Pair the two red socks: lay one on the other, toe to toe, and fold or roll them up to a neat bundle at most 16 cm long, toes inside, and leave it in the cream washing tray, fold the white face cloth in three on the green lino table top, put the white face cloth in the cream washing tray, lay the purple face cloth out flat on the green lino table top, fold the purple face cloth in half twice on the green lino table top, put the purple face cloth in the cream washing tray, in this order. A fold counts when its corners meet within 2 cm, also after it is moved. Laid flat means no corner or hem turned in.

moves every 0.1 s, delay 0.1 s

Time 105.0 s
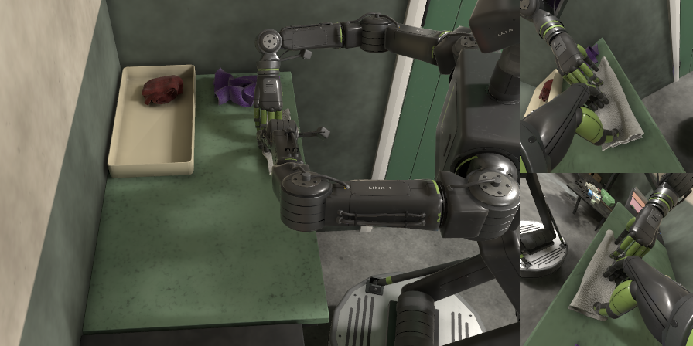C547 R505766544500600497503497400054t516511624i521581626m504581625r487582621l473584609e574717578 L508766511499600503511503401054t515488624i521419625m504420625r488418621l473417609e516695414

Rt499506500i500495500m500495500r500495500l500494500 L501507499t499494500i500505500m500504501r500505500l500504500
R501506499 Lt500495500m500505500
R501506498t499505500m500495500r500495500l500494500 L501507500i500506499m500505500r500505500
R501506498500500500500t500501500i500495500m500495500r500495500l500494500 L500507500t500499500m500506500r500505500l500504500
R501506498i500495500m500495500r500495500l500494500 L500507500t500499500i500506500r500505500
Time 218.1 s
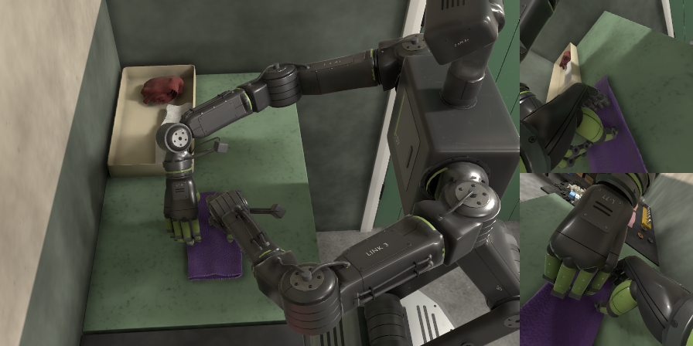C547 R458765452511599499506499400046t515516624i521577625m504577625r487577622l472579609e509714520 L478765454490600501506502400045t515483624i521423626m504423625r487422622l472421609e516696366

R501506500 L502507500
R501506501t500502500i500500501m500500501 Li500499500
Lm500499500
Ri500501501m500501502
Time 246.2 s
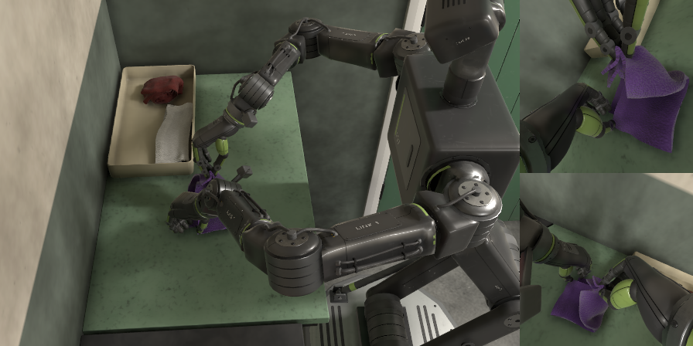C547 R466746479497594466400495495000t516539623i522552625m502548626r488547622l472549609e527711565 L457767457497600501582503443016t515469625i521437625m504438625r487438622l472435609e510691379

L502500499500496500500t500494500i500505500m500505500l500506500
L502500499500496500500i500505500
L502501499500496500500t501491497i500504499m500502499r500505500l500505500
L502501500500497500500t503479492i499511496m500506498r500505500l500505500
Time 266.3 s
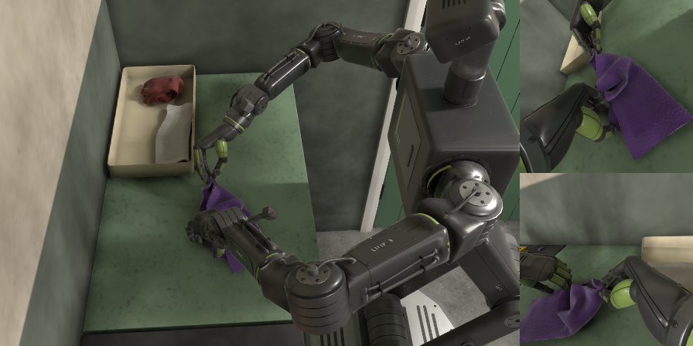C547 R465756482500567426400495495000t516539623i522552625m502547626r488547622l472549609e542721575 L470767443493600499542502409031t515476624i521429626m504431625r488431622l472429609e518690363

L501503500500500500500t500495500i500506500m500505500r500506500l500505500
L500503501t500494500i500507500m500505500r500506500l500505500
L500503500500500500500t501494500i500507500m500505500r500506499l500505500
L501503500t501494499i500508499m500505500r500506499l500505500
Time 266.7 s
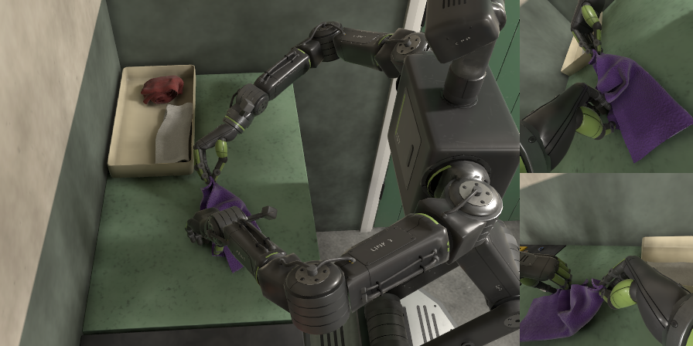C547 R465756482500567426400495495000t516539623i522552625m502547626r488547622l472549609e542721575 L469767444492600500543503410022t514472625i521433626m504437625r488438622l472435609e518690363

L501503500500500500500t501494499i500508499m500505500r500506500l500505500
L500503501t500494500i500508499m500505500l500505500
L500503501500500500500i500507499m500505500r500505500l500505500
L501503500t500495500i500507500m500505500r500505500l500505500
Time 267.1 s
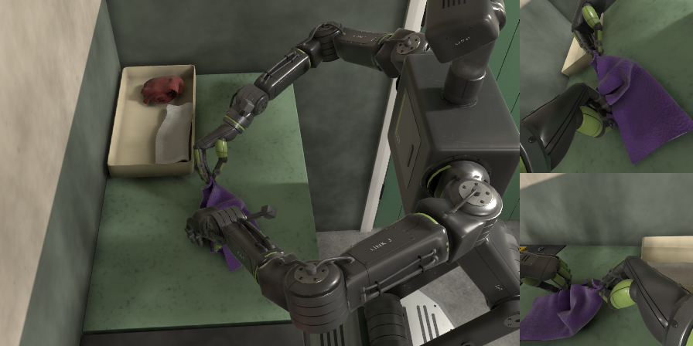C547 R465756482500567426400495495000t516539623i522552625m502547626r488547622l472549609e542721575 L469767445492600500543504410010t515467624i521440626m504443625r488445622l472441609e518691364

L501503500500500500500t500494500i500507500m500505500r500505500l500505500
Lt500493499i500507499m500505500r500505500l500505500
L501503499t500493499i500509498m500506500l500505500
Lt501490497m500502499
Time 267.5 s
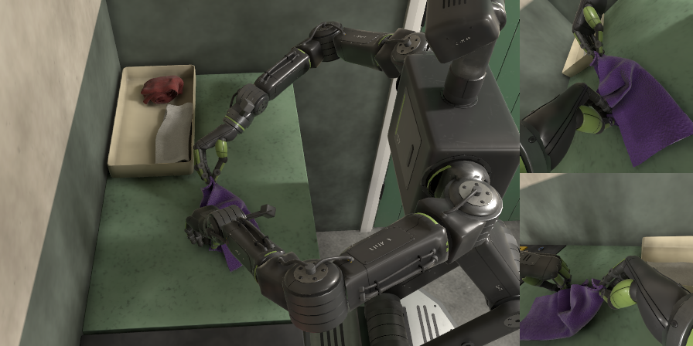C547 R465756482500567426400495495000t516539623i522552625m502547626r488547622l472549609e542721575 L468767446492600501543504410002t515464625i521445627m504449626r488451622l472448609e517691364

L502502499t502475490i498516494m500505496
L502500499500501500500t504461481i497523490m501509495
L501497498500502500500t506458477i497526488m501509495
L499492498500504499500
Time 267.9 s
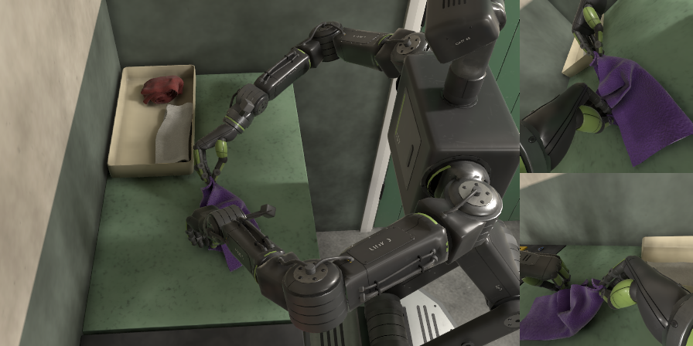C547 R465756482500567426400495495000t516539623i522552625m502547626r488547622l472549609e542721575 L469767446492600501542504409000t514459624i521446627m505456623r488453622l472451609e518691364

L499487498500505499500
L499484498500505499500
L499484498500505499500e501496499
L499488498
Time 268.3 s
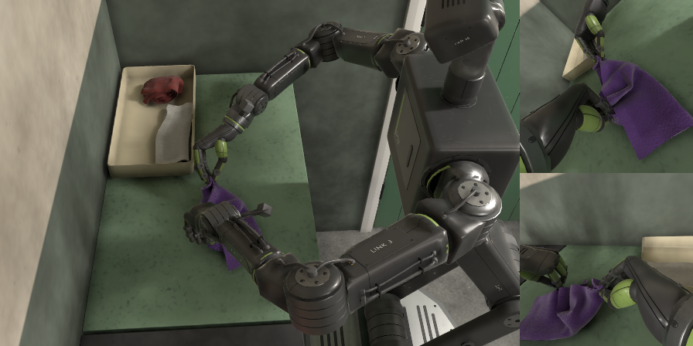C547 R465756482500567426400495495000t516539623i522552625m502547626r488547622l472549609e542721575 L468763445493600501536504407000t515459624i522446627m505457622r488453622l472451609e518691363

L499492499500502500500
L500496499
hold
hold
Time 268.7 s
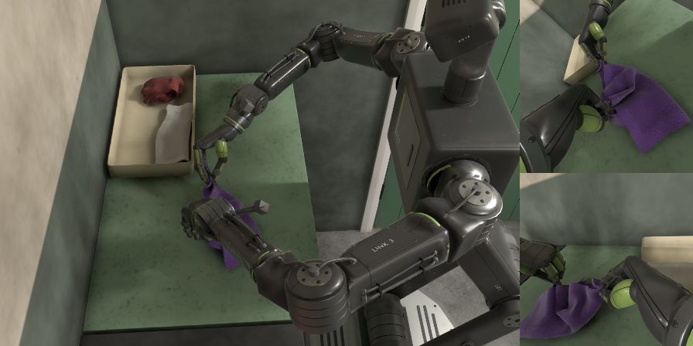C547 R465756482500567426400495495000t516539623i522552625m502547626r488547622l472549609e543720575 L467759445494600501533503406000t515458624i522446627m505457622r488453622l472451609e518690363

R502496499 L502495499
R504492498500499501500 L503490498500501500500
R506487496 L504482497499502501500
R508483494501499501500 L505475496499503501500
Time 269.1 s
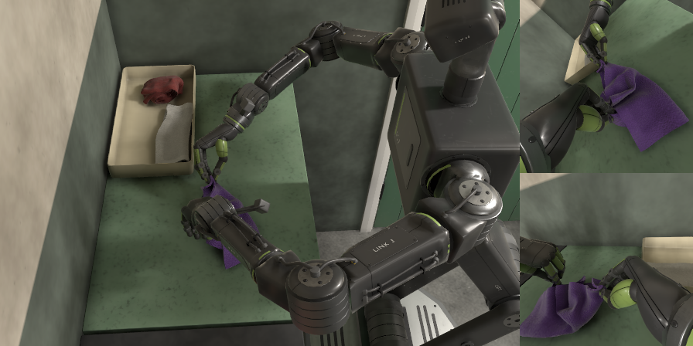C547 R466754482501567426400494494000t516539623i522552625m502547626r488547622l472549609e543720575 L467757444494600501532503405000t515458624i522446627m505457622r488453622l472451609e519689362

R509481493501498502500 L507472495499503501500
R510479493501498502500 L507470494499503502500
R512476494501497502500 L509467495498503502500e507482494
R514471494501496502500 L512463495498503503500e509479493
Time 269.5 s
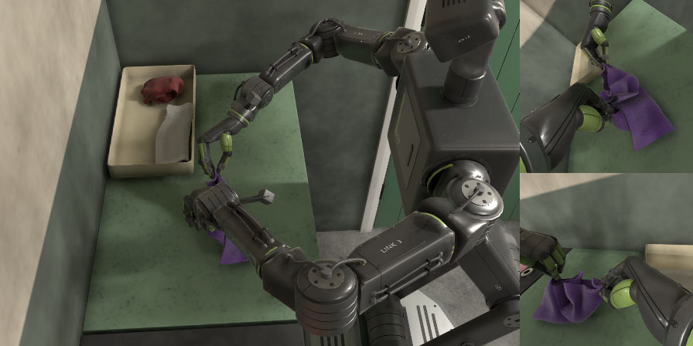C547 R469747480501568427401492492000t516539623i522552625m502547626r488547622l472549609e543718576 L470746442491600500528502404000t515458624i522446627m505457622r488453622l472451609e521684359

R517466494501496502500 L515460496499502504500e512478491
R518462494501496503500 L516458496499501505500
R520462495501495503500 L518457496499501505500
R521463495501495502500 L519457496499502505500
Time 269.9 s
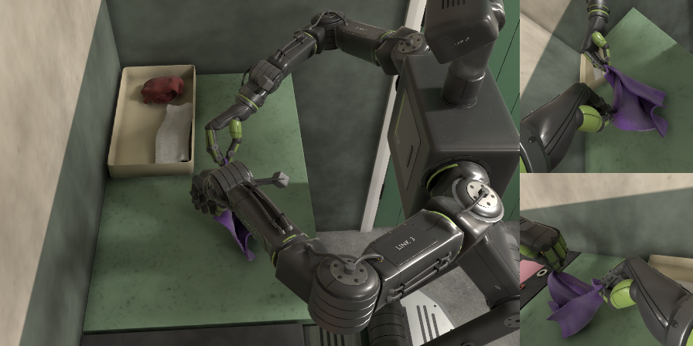C547 R476733477502569428402489486000t516539623i522552625m502547626r488547622l472549609e543713578 L475729440485599498525502403000t515458624i522446627m505457622r488453622l472451609e526674355

R523464495501495503500 L522460497499501504500
R526465496500494504500e504482507 L526462498499500504500e516481492
R528467498500494504500 L529465499498500504500e517481492
R528470499500494504500 L529469500499500504500e516483494
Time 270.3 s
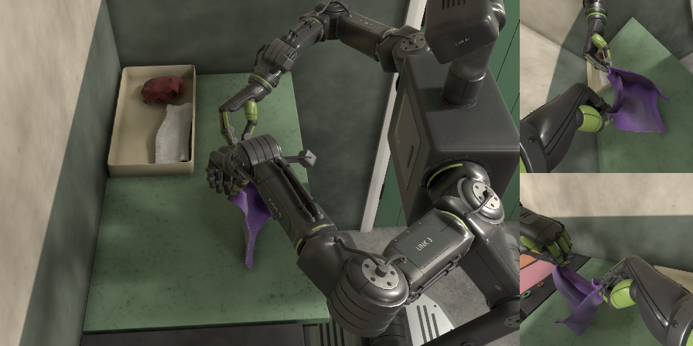C547 R486718476504570429404484478000t516540623i522552625m502547626r488547622l472549609e544706581 L484712439478597497523502403000t515458624i522446627m505457622r488453622l472451609e533666350

R522478499500495503500 L522478500499500503500e511490495
R514485499500496502500 L514485499e507494497
R506492499 L507493499
hold
